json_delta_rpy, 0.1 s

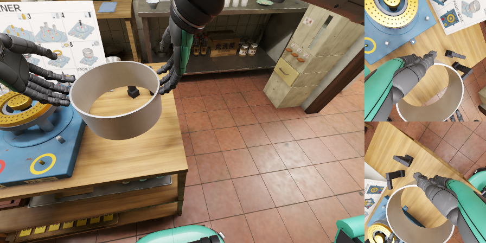R 472 14 242, 21 88 -43, 25 -48 -84, 19, tips 68 88 87, 30 116 117, 5 128 122, -20 122 116, -43 99 102. L 466 148 244, 30 -85 -43, -22 -50 84, 19, tips 68 -88 86, 30 -116 117, 6 -128 121, -20 -122 116, -43 -99 103. Base. Head -10 42. Camera 147 -15 425, 62 -12 -78, -17 -99 3

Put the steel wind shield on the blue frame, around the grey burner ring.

{"right": {"position": {"x": 5.3, "y": 22.1, "z": 4.4}, "rotation": {"roll": -0.1, "pitch": 0.2, "yaw": 0.2}, "grip": 0.04, "ring": {"ring_x": 0.6, "ring_y": -1.5, "ring_z": 0.3}}, "left": {"position": {"x": 3.8, "y": 21.9, "z": 4.3}, "rotation": {"roll": 0.0, "pitch": -0.1, "yaw": 0.4}, "grip": 0.04, "ring": {"ring_x": 0.1, "ring_y": 1.5, "ring_z": 0.6}}}
